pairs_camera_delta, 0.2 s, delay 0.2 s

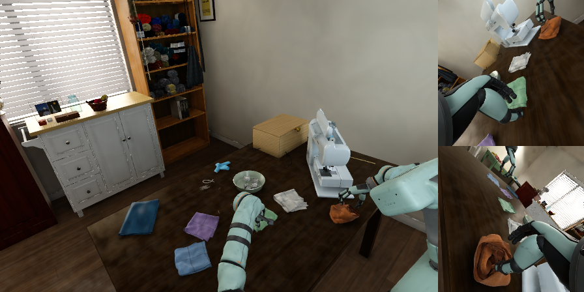R 570 254 1053, -11 85 51, -96 -23 18, 49, tips 13 8 105, 18 70 105, 3 70 105. L 158 295 939, 10 85 51, -38 51 -77, 23, tips 13 -22 104, 18 -57 105, 3 -57 105. Base. Camera 845, -8 -88 -47

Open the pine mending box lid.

R: position x=+0 y=+10 z=+9 rotation rx=+0.4 ry=-8.1 rz=-0.8 grip=+1 thumb thumb_x=+0 thumb_y=-1 thumb_z=+0 index index_x=+0 index_y=+0 index_z=+0 middle middle_x=+0 middle_y=+0 middle_z=+0 | L: position x=+0 y=+0 z=+0 thumb thumb_x=+0 thumb_y=+1 thumb_z=+0 index index_x=+0 index_y=+0 index_z=+0 middle middle_x=-1 middle_y=+0 middle_z=+1 | base forward=+0 left=+0 turn_left=+0.0
